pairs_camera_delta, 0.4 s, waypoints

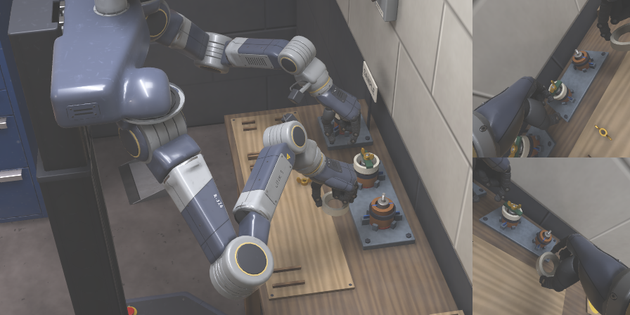R 214 92 1707, 4 73 68, 99 -12 8, 35, tips 16 13 124, 15 81 126, 6 45 63, -10 43 56, -22 42 51. L 250 -44 1869, 6 75 65, -94 -19 30, 16, tips 15 -25 125, 16 -69 126, 6 -44 74, -9 -40 66, -22 -39 59. Base. Camera 1299, -5 -76 -64

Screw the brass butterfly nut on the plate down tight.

R: position x=+88 y=-39 z=+13 grip=-15 thumb thumb_x=+1 thumb_y=+18 thumb_z=-3 index index_x=+2 index_y=-18 index_z=-2 middle middle_x=+0 middle_y=+0 middle_z=+0 ring ring_x=+0 ring_y=+0 ring_z=+0 little little_x=+0 little_y=+0 little_z=+0 | L: position x=-70 y=-17 z=+28 rotation rx=+1.3 ry=+26.4 rz=+22.3 grip=-1 thumb thumb_x=-1 thumb_y=+0 thumb_z=+0 index index_x=+0 index_y=+0 index_z=+0 middle middle_x=+0 middle_y=+0 middle_z=+0 ring ring_x=+0 ring_y=+0 ring_z=+0 little little_x=+0 little_y=+0 little_z=+0 | base forward=+0 left=+0 turn_left=+0.0
